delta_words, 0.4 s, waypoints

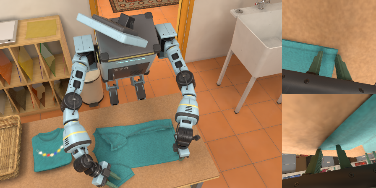R -124 1231 501, 71 69 -16, 23 0 97, 35. L 210 1234 652, 0 100 1, 15 1 -99, 31. Base. Camera 2048, 0 75 67, 100 0 0

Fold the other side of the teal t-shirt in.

R right 2 down 4 away 6 tipaway 0 close 16 L left 2 down 2 away 4 tipaway 0 close 13 B500500500
